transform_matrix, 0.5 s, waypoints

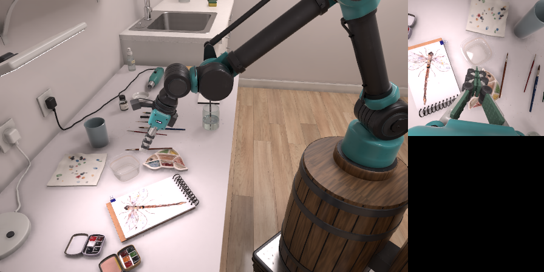R 617 600 116, 28 37 -89, 80 -60 0, 0. Camera -58 871 668, 65 -48 -59, -60 -80 0
matrix: 0.536 0.798 0.276 0.617 0.709 -0.603 0.367 0.600 0.459 -0.001 -0.889 0.116; gripper: 0.000

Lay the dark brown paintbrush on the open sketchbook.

matrix: 0.591 0.761 0.267 0.690 0.692 -0.649 0.316 0.547 0.413 -0.002 -0.911 0.097; gripper: 0.028
